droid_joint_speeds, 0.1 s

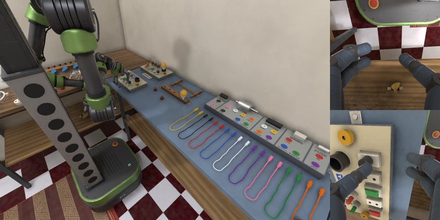R joints -68 -9 122 -50 -81 -124, 341 75 868, 30 3 -95, -95 -8 -30, 48, tips 0 -27 145, 12 38 147, -12 38 147. L joints -7 -39 104 0 -104 0, 104 219 620, 0 0 -100, -99 12 0, 40, tips 0 29 145, 12 -28 147, -12 -28 146. Torso joints 596. Base. Camera -31 -824 1413, 48 59 -65, 77 -64 0

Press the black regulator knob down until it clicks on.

[0.00, 0.00, 0.00, 0.00, 0.00, 0.00, 0.55, 0.000, -0.049, 0.005, 0.000, 0.000, 0.000, 0.000, 0.000, 0.000, -0.01, 0.00, 0.00, 0.01, 0.00, 0.01, 0.68, 0.000, 0.000, 0.000, 0.000, 0.000, 0.000, 0.000, 0.000, 0.000, 0.001, 0.000, 0.000, 0.00]
